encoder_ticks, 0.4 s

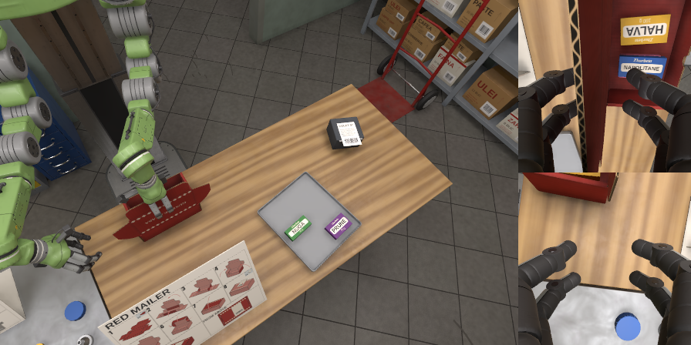R joints 16 24 69 11 82 -142 35, 602 -237 1025, 0 45 -89, 98 19 9, 53, tips 19 -34 147, 18 34 146, -18 35 147, -18 -35 146. L joints -21 24 73 17 54 -143 77, 592 9 1063, 7 0 -100, -100 -2 -7, 40, tips 18 28 146, 18 -28 146, -18 -28 147, -18 28 146. Torso joints 734. Base. Camera 1058 38 2009, -38 28 -88, 53 85 4
2232,2325,2831,2172,2985,437,2442,53,19,-34,147,18,34,146,-18,35,147,-18,-35,146,1811,2323,2877,2242,2668,425,2925,40,18,28,146,18,-28,146,-18,-28,147,-18,28,146,734,0,0,2048

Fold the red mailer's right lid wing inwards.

2249,2417,2708,2114,3046,514,2481,53,19,-35,147,18,35,146,-18,35,147,-18,-35,146,1811,2327,2876,2239,2666,428,2923,41,18,28,146,18,-28,146,-18,-28,147,-18,28,146,734,0,0,2048
